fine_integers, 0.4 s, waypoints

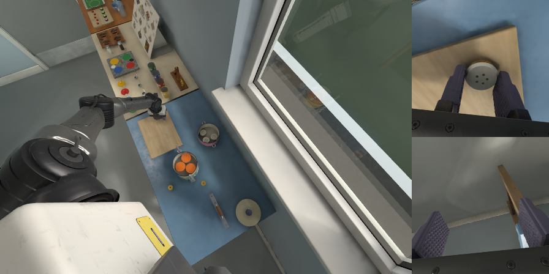R -288 -111 116, 0 0 -100, 42 91 0, 94. L 333 591 33, 0 0 -100, 70 -71 0, 39. Base. Head 46 69. Camera 199 40 952, 25 26 -93, 72 -69 0
-28786,-11074,11578,6800,30642,-39,9400,33261,59067,3325,-29074,-11887,0,3947,0,0,0,8092,12007

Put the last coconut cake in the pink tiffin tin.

-28786,-11072,11582,6801,30642,-39,9400,33777,58299,6829,-29123,-11761,2,3866,-7,-4,3,8089,12007
